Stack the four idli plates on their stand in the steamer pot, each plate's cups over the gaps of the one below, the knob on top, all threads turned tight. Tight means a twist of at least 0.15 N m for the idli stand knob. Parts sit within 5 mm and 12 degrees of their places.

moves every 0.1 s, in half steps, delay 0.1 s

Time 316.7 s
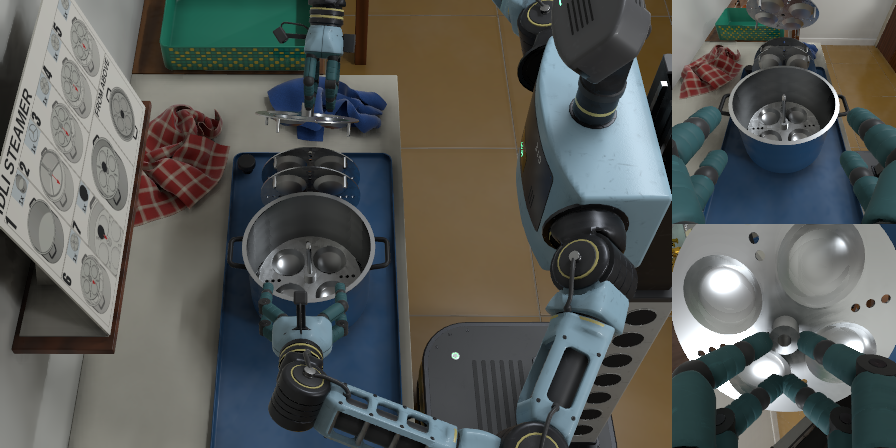C555 R492808532494576435504565576015t518485630i519516631m481504630r481494630e562781607 L488803429500544590600500500090t519553631i519447631m481447631r481553631e562793365

R501470422540476512500
R502484412535472515500
R502494403533468517500
R502498402531466518500
R503500400531466518500
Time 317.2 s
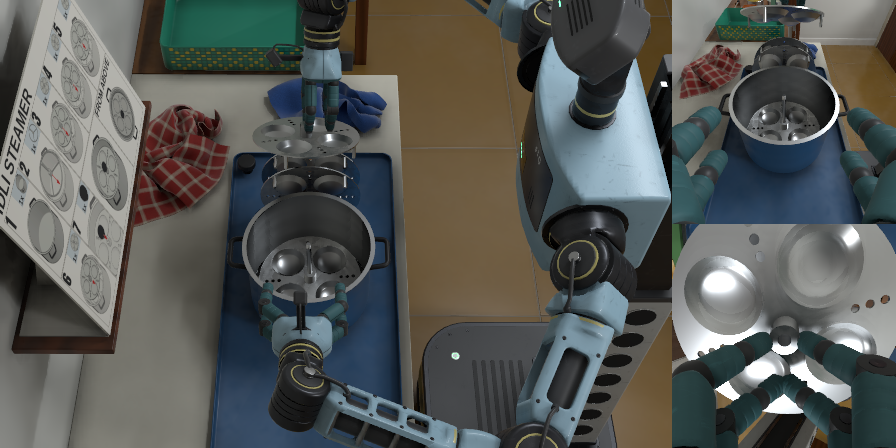C555 R492806515497589455483544588015t518485630i519516631m481504630r481494630e543777595 L488803429500544590600500500090t519553631i519447631m481447631r481553631e562793365

R503500400531466518500
R503502400531466518500
R504502402529464517500e435468399
R504502402529466517500e444466395
R504506402529466517500e452466389
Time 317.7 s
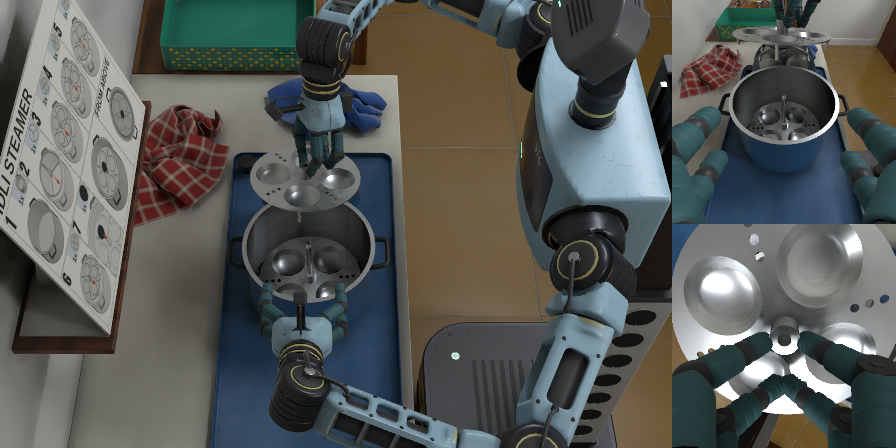C555 R492807492494597477453518587015t518485630i519516631m481504630r481494630e528771575 L488803429500544590600500500090t519553631i519447631m481447631r481553631e562792365

R504526410529468517500
R503552424525470517500
R502576451517480513500
R503586478508488508500
R503578497
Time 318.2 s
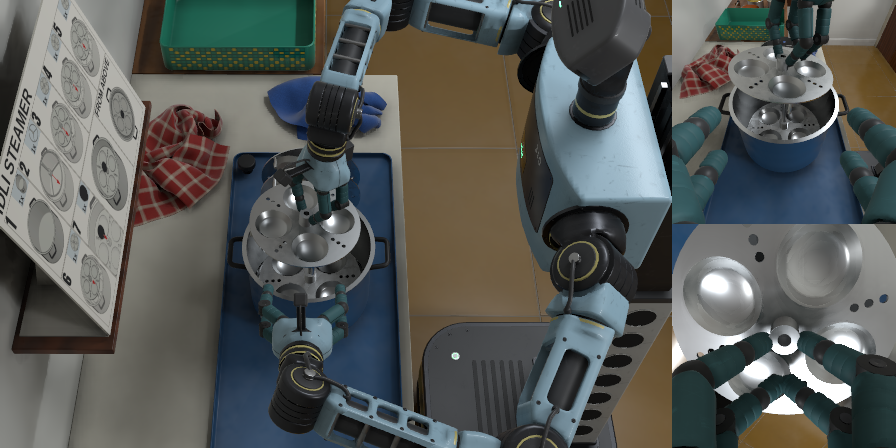C555 R492818479488599490439500579015t518485630i519516631m481504630r481494630e522771558 L488803429500544590600500500090t519553631i519447631m481447631r481553631e562792365

R503562505
R503536505
R503516503
hold
hold
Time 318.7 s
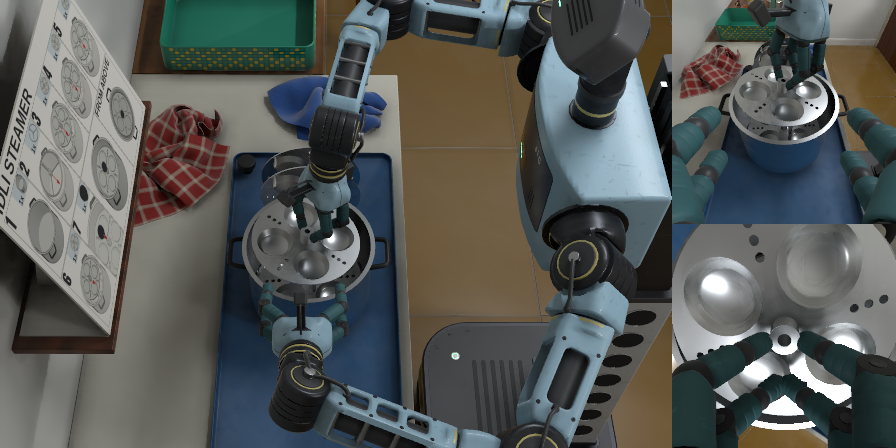C555 R492826479488599490438500579015t518485630i519516631m481504630r481494630e522775558 L488803429500544590600500500090t519553631i519447631m481447631r481553631e562792365

hold
hold
hold
hold
R503498505
hold
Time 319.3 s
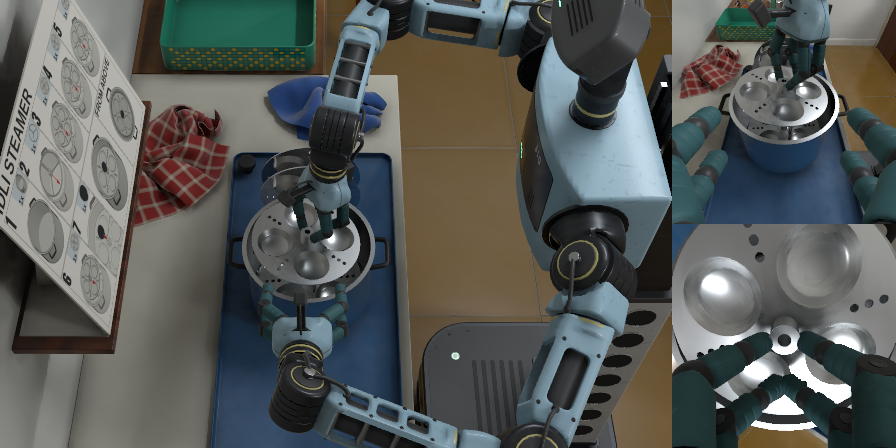C555 R492826480488599490438501579015t518485630i519516631m481504630r481494630e522775559 L488803429500544590600500500090t519553631i519447631m481447631r481553631e562792365

hold
hold
hold
R504500501502504499500t500521490i500465479m500469478r500530479
R504500499503508495500t500527485i500457469m500462467r500538469
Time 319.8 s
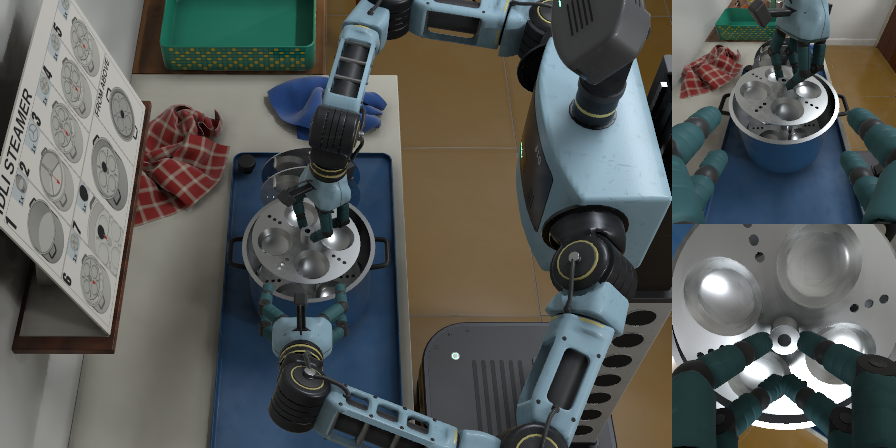C555 R492826480488599490439500579014t518485630i519516631m481504630r481494630e522775559 L488803429500544590600500500090t519553631i519447631m481447631r481553631e562792365

R504502499505514489500t500528484i500457468m500461466r500538468
R504502499507518487500
R504504499507518487500
R504506499504514491500
R504510501503508495500
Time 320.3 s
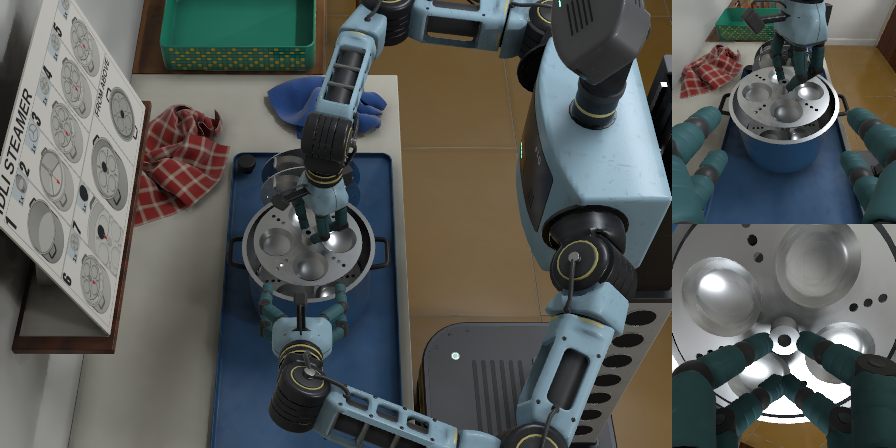C555 R493827479495600496448501585014t518486630i519516631m481503630r481494630e521775554 L488803429500544590600500500090t519553631i519447631m481447631r481553631e562792365

R503514503
R503516503
R503516503
hold
hold
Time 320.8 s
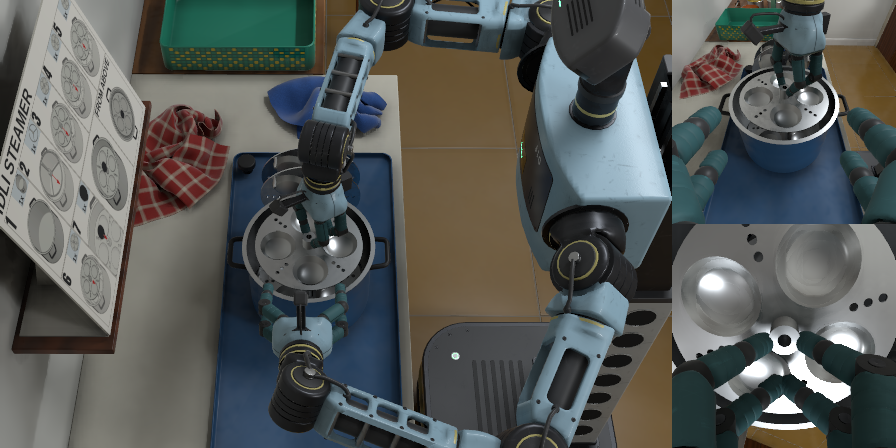C555 R493831479496600496449501586014t518486630i519516631m481503630r481494630e521776554 L488803429500544590600500500090t519553631i519447631m481447631r481553631e562792365

hold
hold
R501516502
R501536502
R501562502
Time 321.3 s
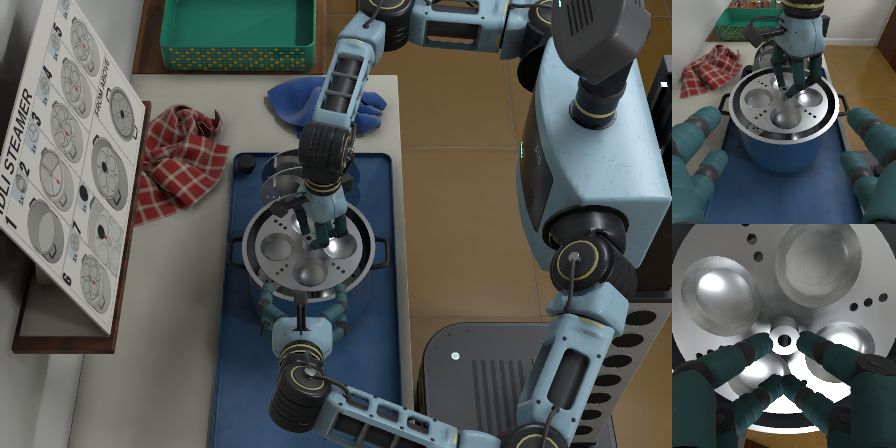C555 R493834479496600497449501586014t518486630i519515631m481503630r481494630e521778554 L488803429500544590600500500090t519553631i519447631m481447631r481553631e562792365

R504574501
R503576503
R503568503
R503554503
R503538503
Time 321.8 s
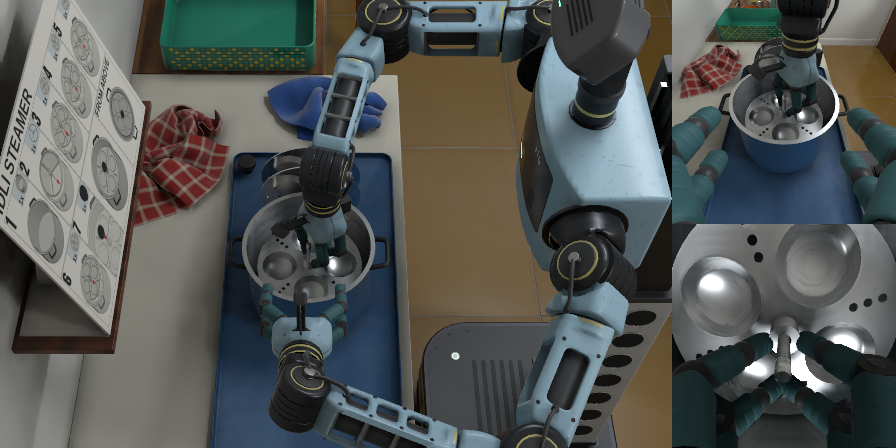C555 R493848479497600497449501586014t518486630i519516631m481503630r481494630e521784553 L488803429500544590600500500090t519553631i519447631m481447631r481553631e562792365

R504522501
hold
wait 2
R501500502t500515494i500475487m500478486r500522487
Rt500499500i500499500m500501500r500501500
Rt500498500i500502500m500502500r500498500
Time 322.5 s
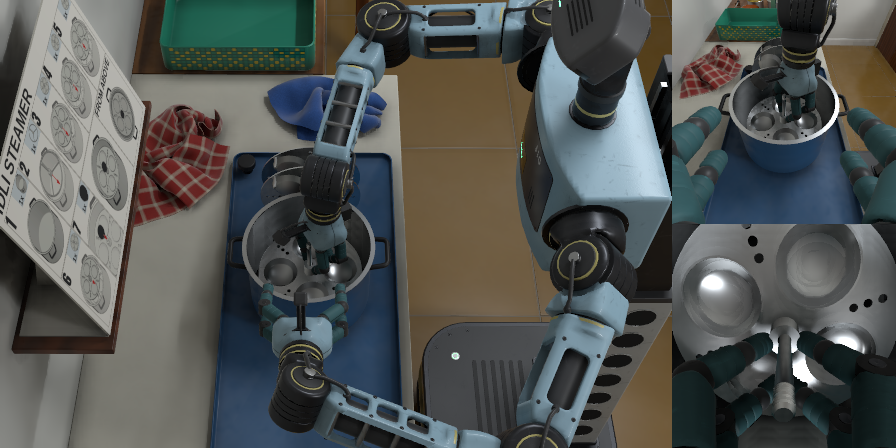C555 R493851479496600496449501586017t518484630i519517631m481505631r481493631e521786553 L488803429500544590600500500090t519553631i519447631m481447631r481553631e562792365

Rt500496500i500504500m500504500r500496500
Rt500491500i500509500m500514500r500486500
Rt500489500i500509499m500516500r500486500
Rt500494500i500504499m500514500
Rt500501501i500499500r500494500
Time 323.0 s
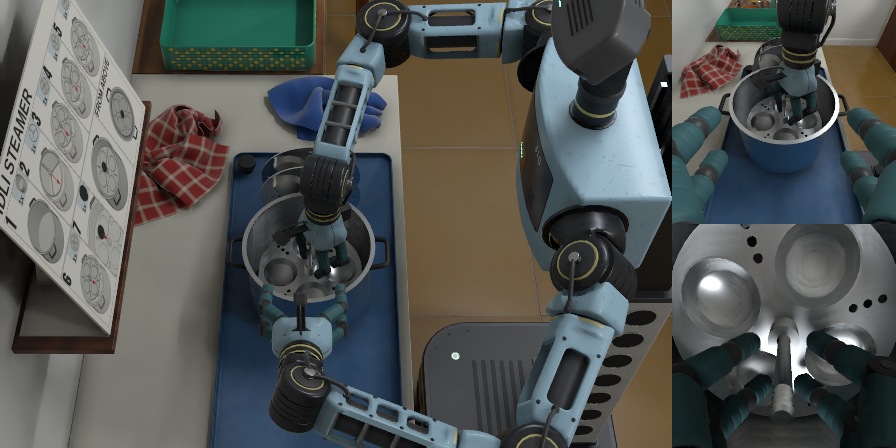C555 R493851479496600496449501586035t518473630i519525631m481520631r481480631e521786553 L488803429500544590600500500090t519553631i519447631m481447631r481553631e562792365

R501486502t500500501i500502500m500507500r500493500
R501466502r500495500
R501436502m500504500
R502406500
R502386500
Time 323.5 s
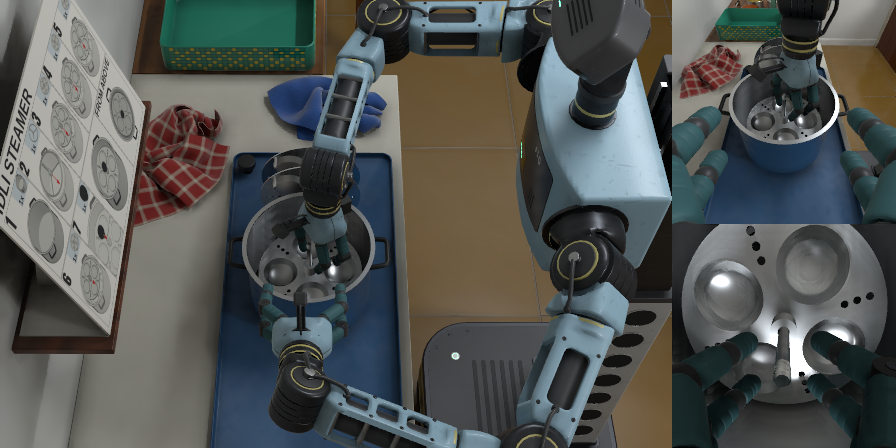C555 R493840479496600496449501586037t518474631i519527631m481527631r481473631e521782554 L488803429500544590600500500090t519553631i519447631m481447631r481553631e562792365

R504374501
R503374513495502497500
R502378532487506495500
R500400556477510492500
R501432579468514490500
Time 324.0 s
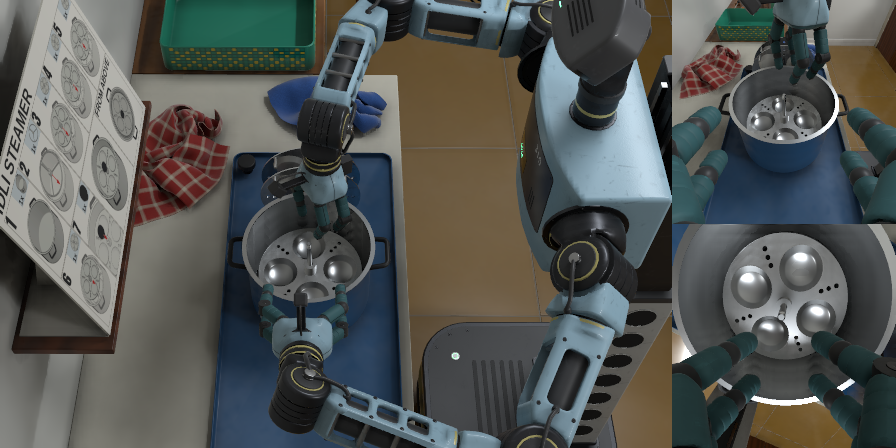C555 R493816484498599488453510588037t518474631i519527631m481527631r481473631e522772560 L488803429500544590600500500090t519553631i519447631m481447631r481553631e562792365

R501460593460518486500
R502476599456520485500
R502482599456520485500
R502484599456520485500
R502484598456520485500
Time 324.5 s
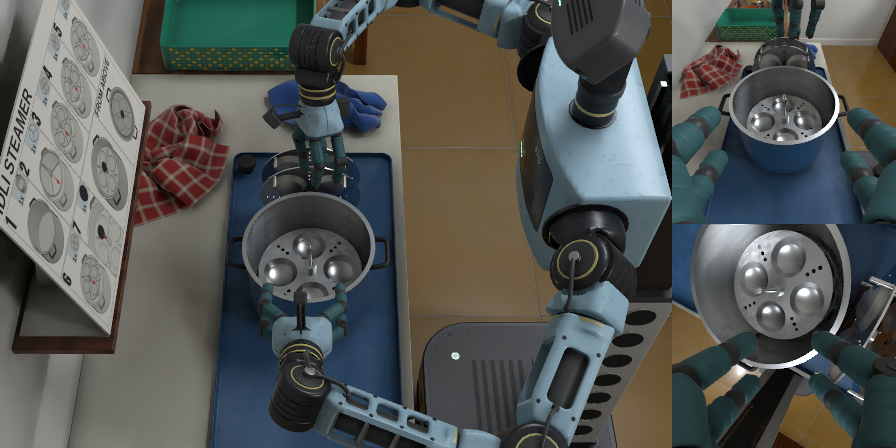C555 R493810502503592460466538586037t518474631i519527631m481527631r481473631e534778585 L488803429500544590600500500090t519553631i519447631m481447631r481553631e562792365

R500484597456520485500
R502484598456518487500
R500486599456518487500
R501490595456518487500e586510559
R502496591456520485500
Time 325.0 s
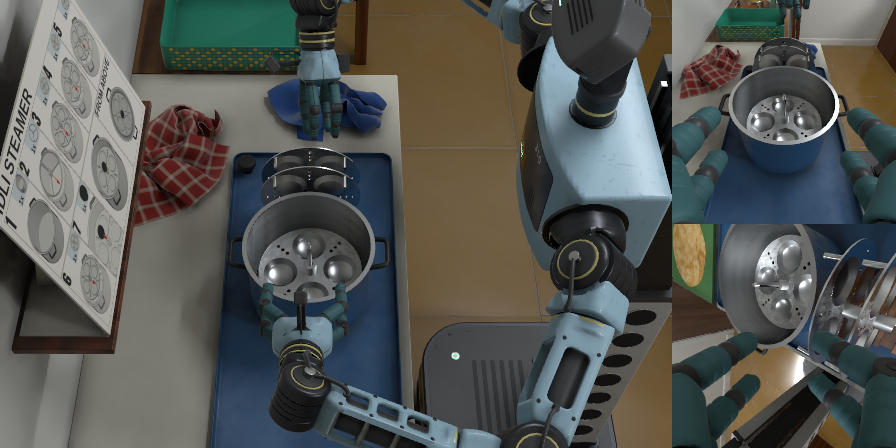C555 R493807524504571430484569570037t518474631i519527631m481527631r481473631e552783602 L488803429500544590600500500090t519553631i519447631m481447631r481553631e562792365

R502506583458520485500
R502522575458518487500
R503542563458518487500
R502560550456518487500
R503576538456520487500
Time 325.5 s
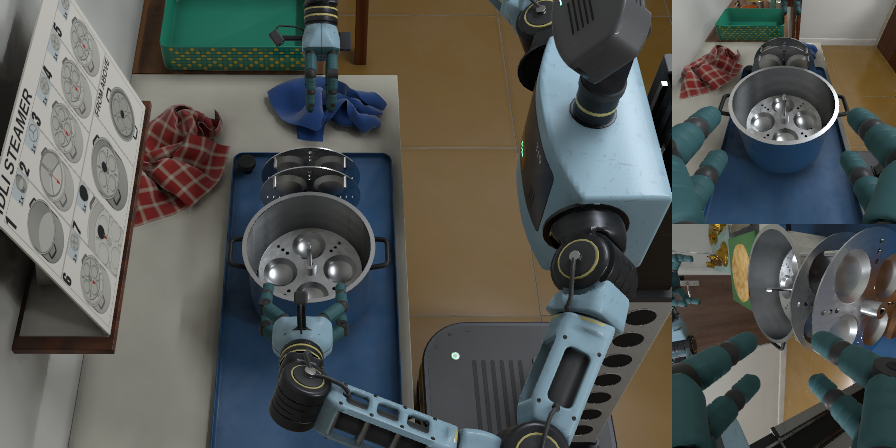C555 R493813537499546411500589546037t518474631i519527631m481527631r481473631e566785608 L488803429500544590600500500090t519553631i519447631m481447631r481553631e562792365

R503586530456520487500
R504594526458520487500
R504598524458520487500
R504606516460518488500
R503614505466516489500
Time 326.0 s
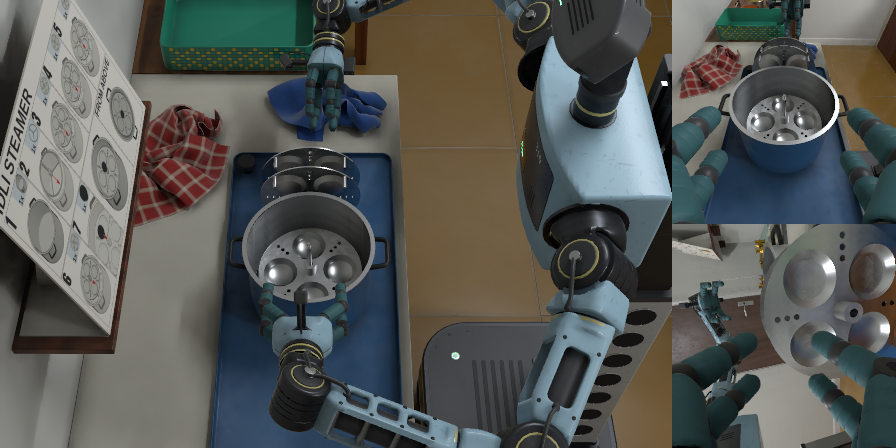C555 R493833542489516402513598515037t518474631i519527631m481527631r481473631e569793608 L488803429500544590600500500090t519553631i519447631m481447631r481553631e562792365

R503608495475512492500
R503588488485508494500e477550476
R505558489492504498500
R504528493
hold
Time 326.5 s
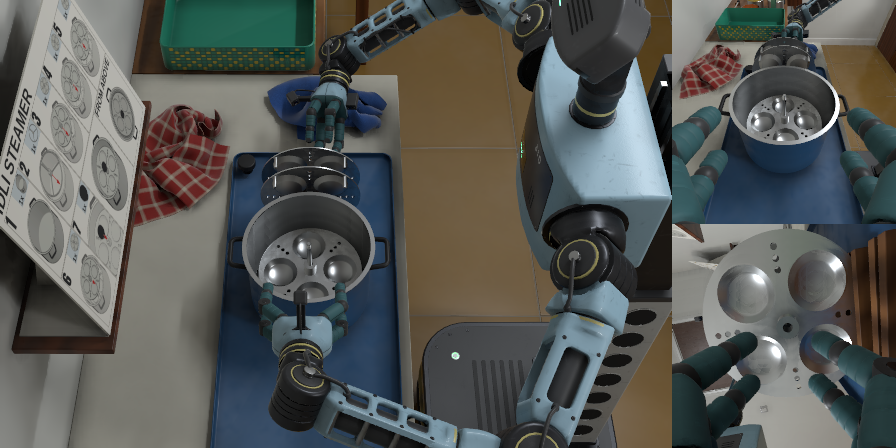C555 R493848541485507401517598504037t518474631i519527631m481527631r481473631e565803604 L488803429500544590600500500090t519553631i519447631m481447631r481553631e562793365

hold
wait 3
R500498498
hold
hold
hold
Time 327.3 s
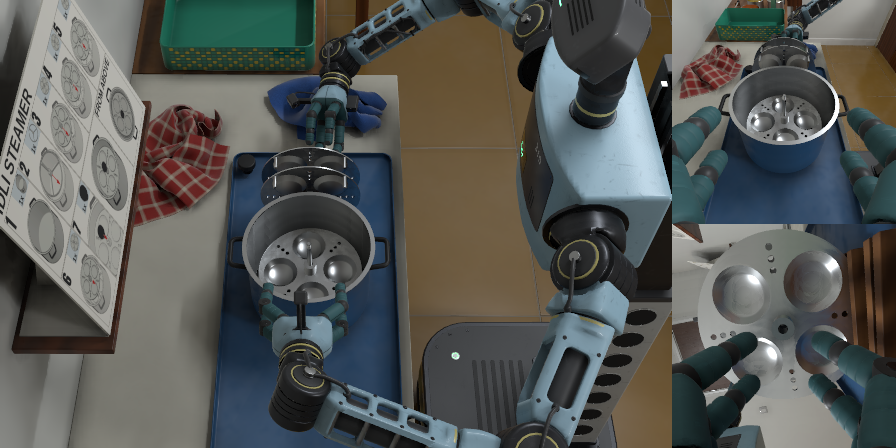C555 R493848540484507401517598505037t518474631i519527631m481527631r481473631e565803603 L488803429500544590600500500090t519553631i519447631m481447631r481553631e562793365

R502500482t500503500i500496500m500496500r500503500
R503500464t500505499i500494499m500494499r500506499
R502500451499500498500t500502500i500497500m500497500r500503500
R502500451t500506499i500493499m500493499r500507499
R502500457t500499500i500500501m500500501r500500501
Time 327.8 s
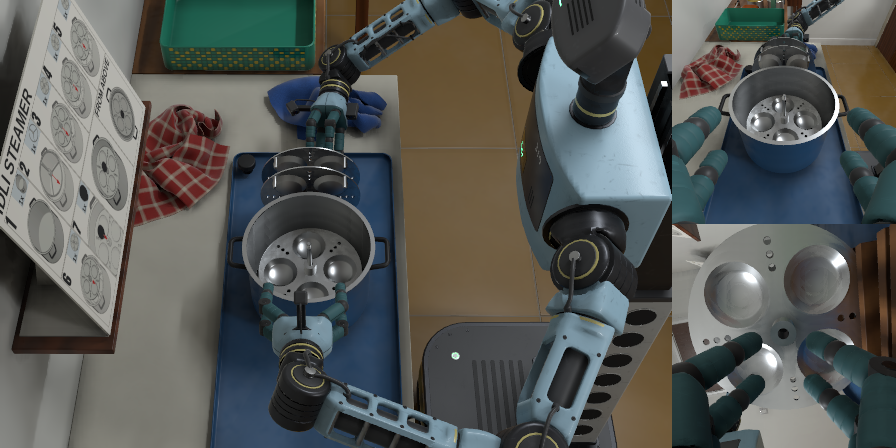C555 R493848533485507401518598504026t518479631i519521630m481521630r481479630e565804603 L488803429500544590600500500090t519553631i519447631m481447631r481553631e562793365

R502500466500500500500
R501500478
Rm500502500r500498500
Ri500501500
Rt500504500i500495500m500494500r500506500
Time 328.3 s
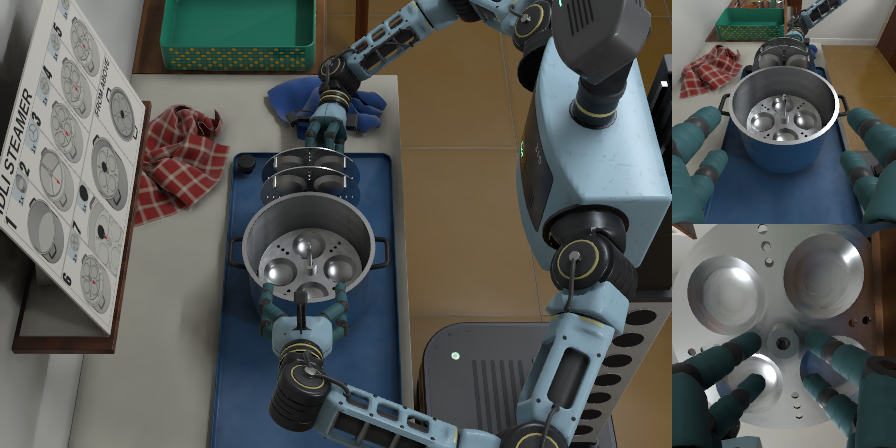C555 R493848529485507401518598504030t518476631i519523631m481523631r481477631e564805602 L488803429500544590600500500090t519553631i519447631m481447631r481553631e562793365

Rm500495500r500505500
Rt500504500i500494500m500495500r500505500
Rt500504500i500494500m500494500r500505500
Rt500504500i500495500r500505500
Rt500504500i500499500m500495500r500505500
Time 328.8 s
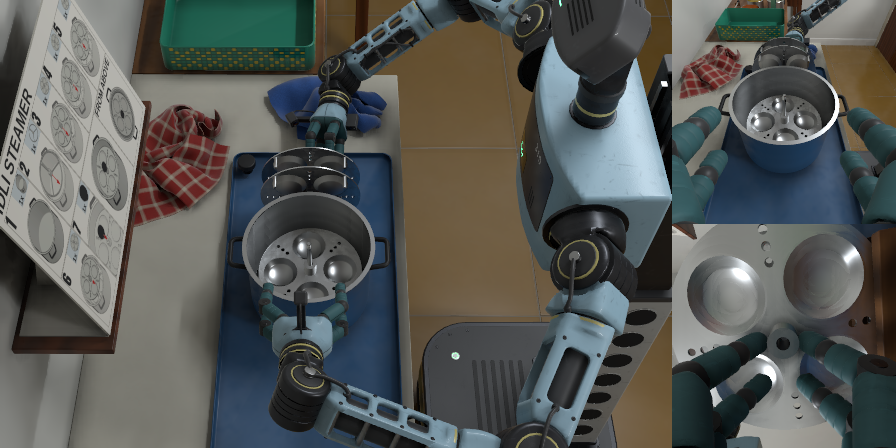C555 R493848529485507401518598504018t518482631i519517632m481515631r481485631e564805602 L488803429500544590600500500090t519553631i519447631m481447631r481553631e562793365

Rt500499500m500494500r500505500
Rm500494500r500505500
Rm500494500r500505500
Rm500494500r500505500
Rm500495500r500505500
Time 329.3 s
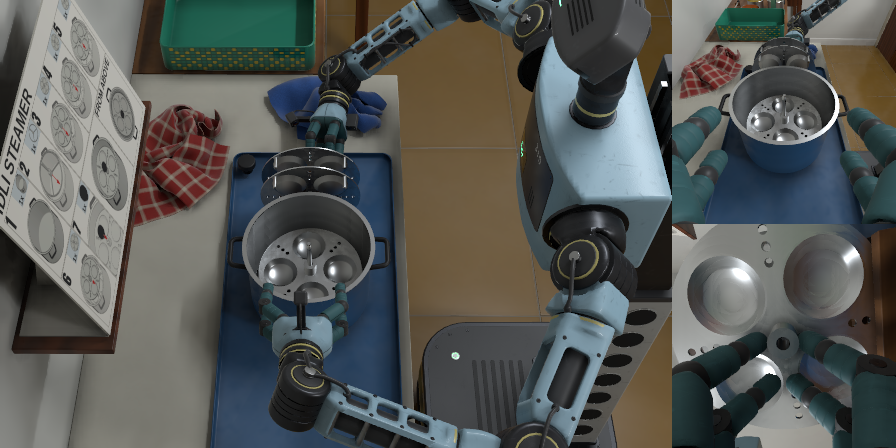C555 R493848529485507401518598504020t518481631i519517632m481508631r481491631e564805602 L488803429500544590600500500090t519553631i519447631m481447631r481553631e562793365

Rt500502499i500495498m500496498r500503498
Rt500508497i500486495m500489494r500511494
Rt500513495i500478490m500482489r500518489
Rt500514495i500476489m500480488r500520488
hold
Rr500519489
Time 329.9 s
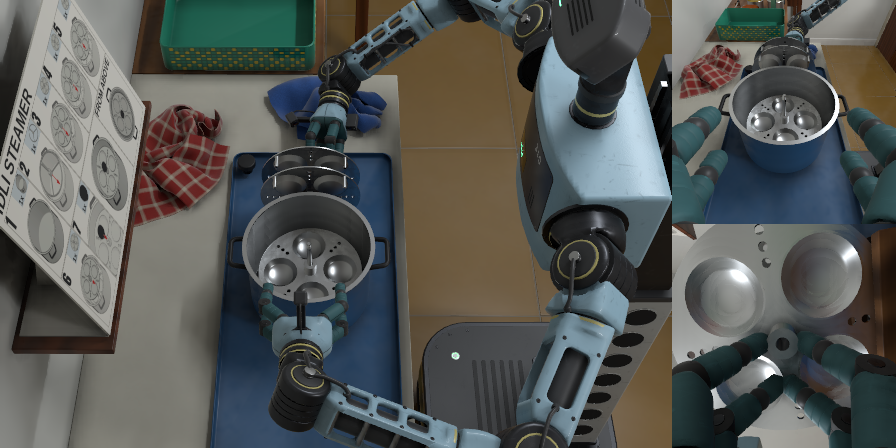C555 R493848529485507401518598504015t518483630i519515631m481504630r481494630e564805602 L488803429500544590600500500090t519553631i519447631m481447631r481553631e562793365

hold
hold
R502480500
R502460500502500500500
R504440501506500501500
R503432503514500501500
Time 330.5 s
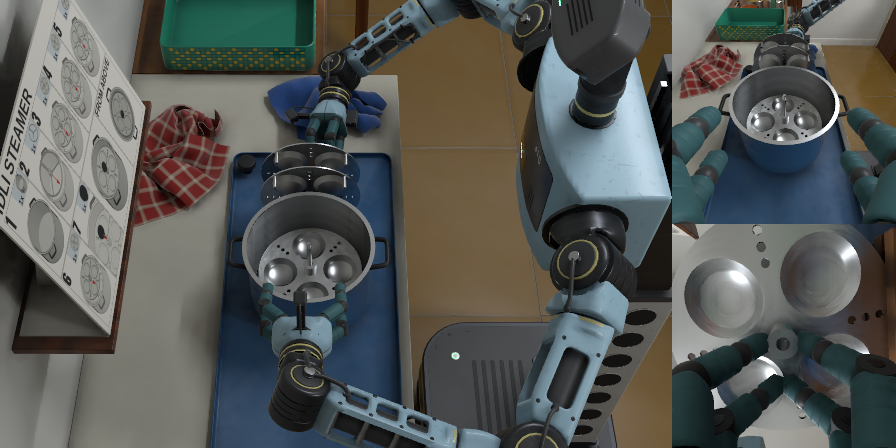C555 R493844529484508402518598505015t518484630i519515631m481504630r481494630e565802604 L488803429500544590600500500090t519553631i519447631m481447631r481553631e562793365

R503426505524500502500
R500422506535500501500
R500420506541500500500
R502418507545498501500
R502420500545498501500
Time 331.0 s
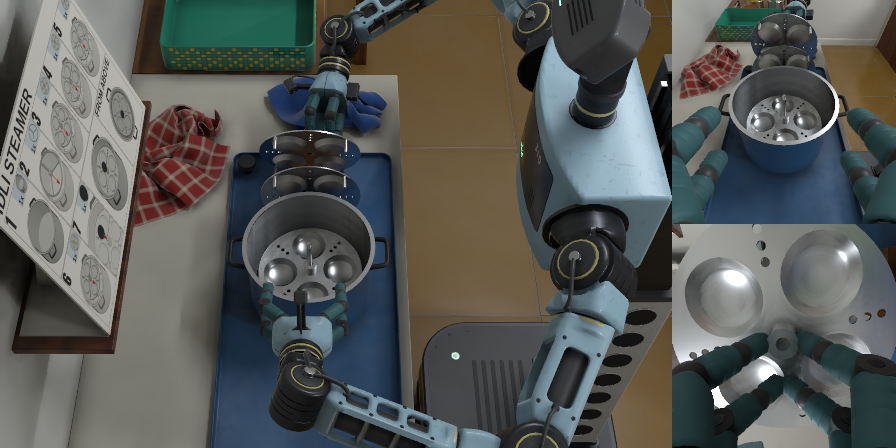C555 R493828530485532406518594529015t518484630i519515631m481504630r481494630e570789609 L488803429500544590600500500090t519553631i519447631m481447631r481553631e562793365

R502424492545498501500
R501430480545500501500
R501436469545500501500
R503440462547500502500
R502442457547500502500e439478479
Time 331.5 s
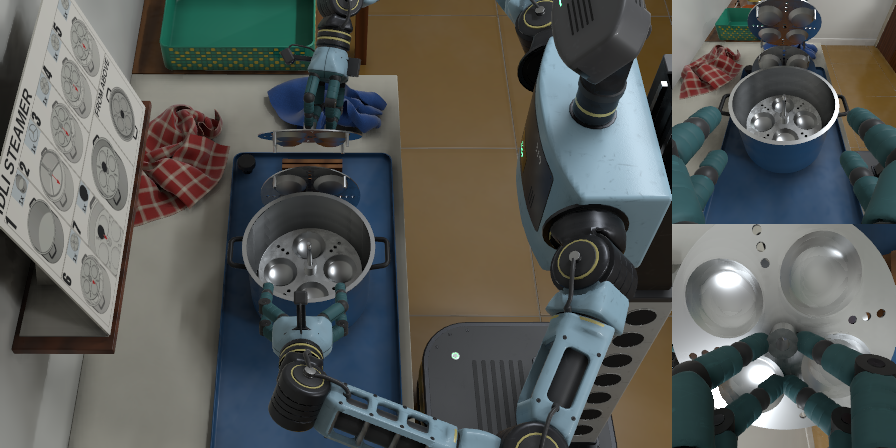C555 R493813525485564425516577562015t518483630i519515631m481504630r481494630e567783609 L488803429500544590600500500090t519553631i519447631m481447631r481553631e562793365

R502446449547500502500
R502452443545500501500
R501464430545500501500
R503476416547498502500
R502486402547498503500
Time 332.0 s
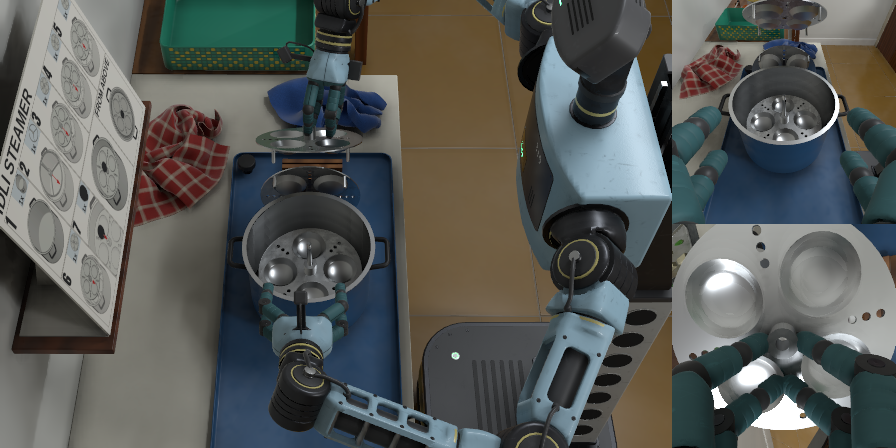C555 R493806514485584447516554582015t518483630i519515631m481504630r481494630e549778600 L488803429500544590600500500090t519553631i519447631m481447631r481553631e562792365

R503494391547498503500
R504500387547498503500
R504502386545498503500e407450359
R506504386545498503500e423448347
R505508390545498503500e440450336
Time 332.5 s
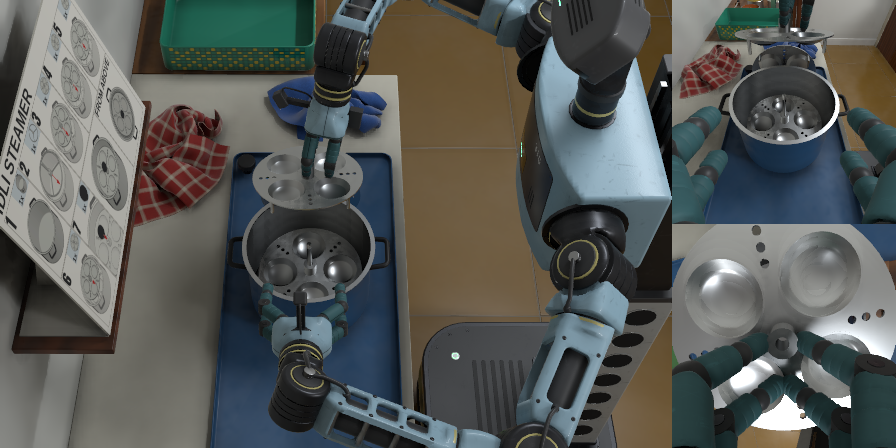C555 R492806491485596479514523596015t518483630i519515631m481504630r481494630e527769573 L488803429500544590600500500090t519553631i519447631m481447631r481553631e562792365

R506534403541498502500
R505562423534498502500
R503582453522498501500
R503586480
R503574497
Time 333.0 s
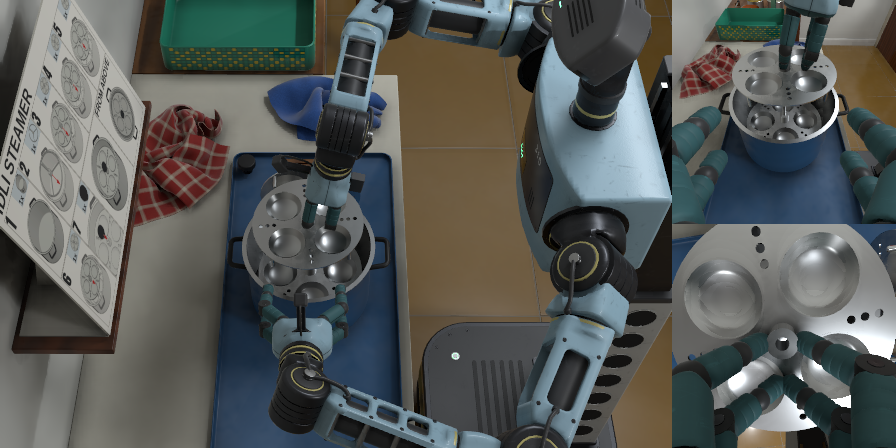C555 R493820476484599502513500599015t518483630i519515631m481504630r481494630e521768549 L488803429500544590600500500090t519553631i519447631m481447631r481553631e562792365

R503558503500500502500
R503534503
hold
hold
hold
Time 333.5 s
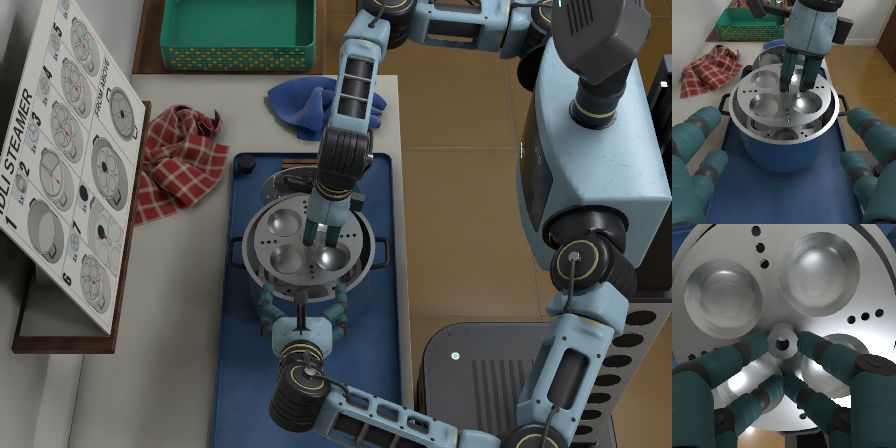C555 R493826476483599502513500599015t518483630i519515631m481504630r481494630e521771549 L488803429500544590600500500090t519553631i519447631m481447631r481553631e562792365

hold
hold
hold
R503498503
R503498505
hold
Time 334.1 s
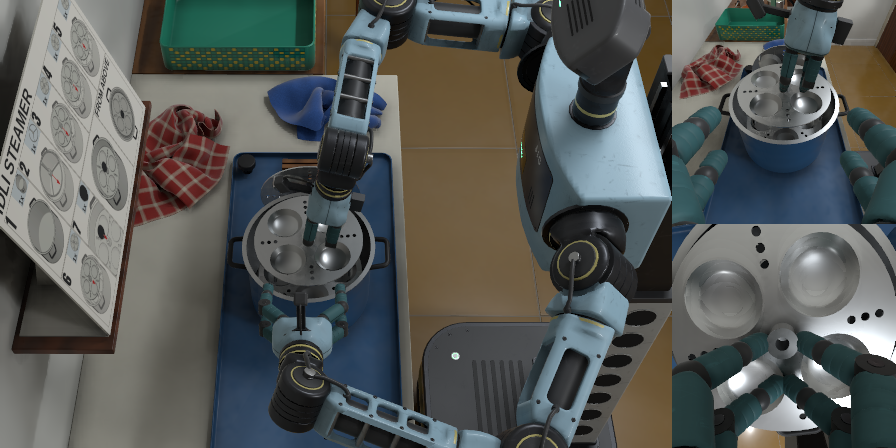C555 R493826476483599502513500599015t518483630i519515631m481504630r481494630e521771550 L488803429500544590600500500090t519553631i519447631m481447631r481553631e562792365

hold
hold
hold
R503506503502504500500t501520490i500467480m500471479r500529480
R503512503501508502500t501527485i500459471m500464469r500537470
R503518503501510502500i500459470m500463468r500537469
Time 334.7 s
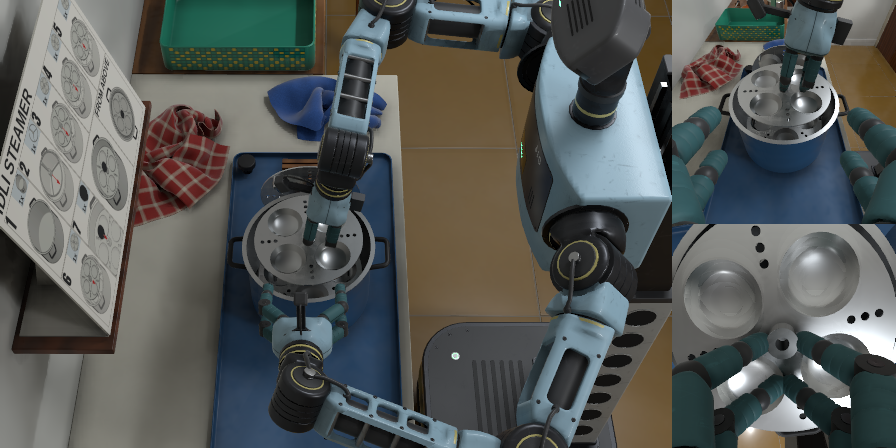C555 R493827476483599503515500599014t519484629i519515631m481504630r481494630e521771549 L488803429500544590600500500090t519553631i519447631m481447631r481553631e562792365

R504520501
R504520501i500458469
R504520501
hold
R501506502
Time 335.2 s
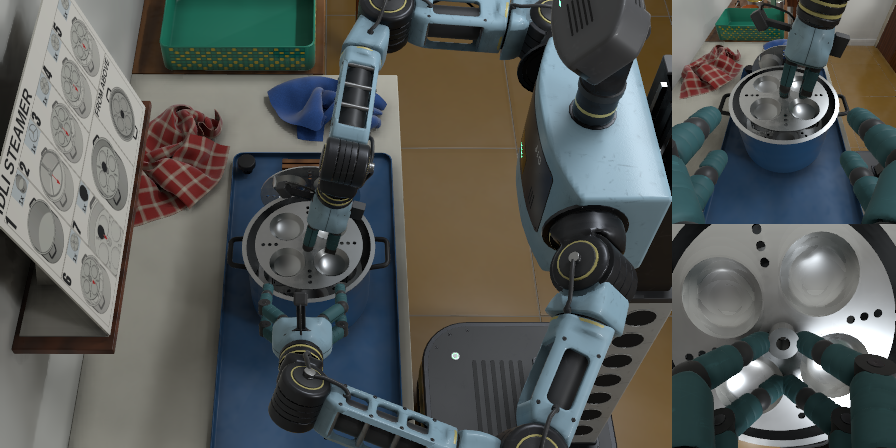C555 R493832476483598504517500598014t519484629i519514631m481504630r481495630e520773549 L488803429500544590600500500090t519553631i519447631m481447631r481553631e562792365

hold
hold
hold
R503518503
R503538503
R503558503
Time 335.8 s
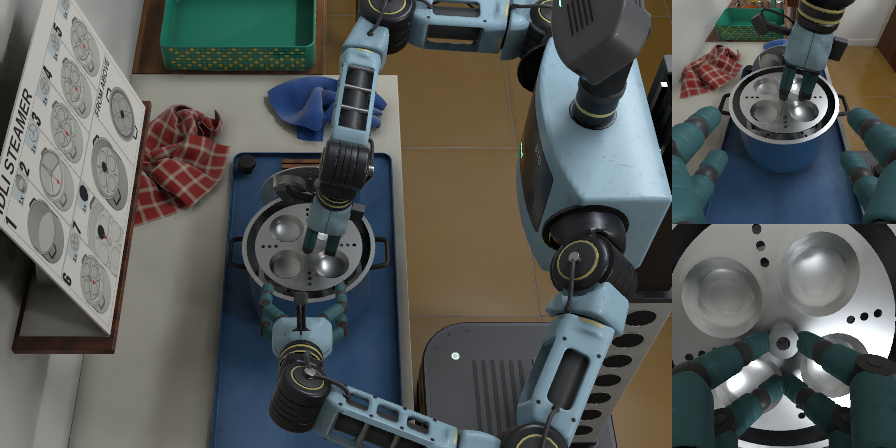C555 R493836476483598504517500598014t519484629i519514631m481504630r481495630e520775549 L488803429500544590600500500090t519553631i519447631m481447631r481553631e562792365

R501562502
R503554503
R503540503
R503524503
hold
